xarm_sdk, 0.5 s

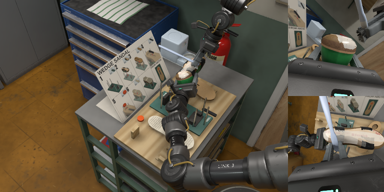R 535 -137 336, 28 32 -91, 35 -91 -22, 17. L 555 -125 243, 24 -97 -4, -86 -23 45, 73. Base. Camera 251 726 1096, 36 -56 -74, -85 -53 0
right.set_servo_cartesian([535.1, -136.9, 335.8, -166.4, -21.3, 15.7])
right.set_gripper_position(131)
left.set_servo_cartesian([554.8, -124.9, 243.2, 95.4, -63.1, 8.9])
left.set_gripper_position(568)
base.move(0.0, 0.0, 0.0)

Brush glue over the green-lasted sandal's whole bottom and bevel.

right.set_servo_cartesian([539.7, -95.5, 343.0, -160.9, -14.7, 17.8])
right.set_gripper_position(1)
left.set_servo_cartesian([553.7, -121.0, 254.0, 113.6, -63.0, -7.2])
left.set_gripper_position(503)
